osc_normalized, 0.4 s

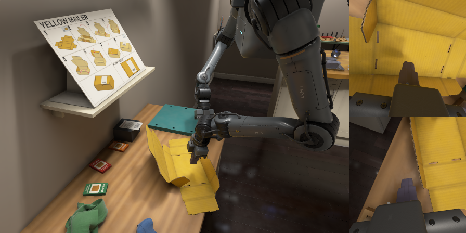R 177 -149 902, -10 56 -83, 94 32 10, 0. L 219 73 902, 19 -14 -97, 31 -93 19, 0. Base. Camera 195 824 1569, 12 -85 -51, -99 -14 0

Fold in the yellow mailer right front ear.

[0.086, 0.043, -0.263, 0.000, 0.000, 0.000, 0.99, 0.005, -0.004, -0.340, 0.000, 0.000, 0.000, 1.00, 0.000, 0.000, 0.000]
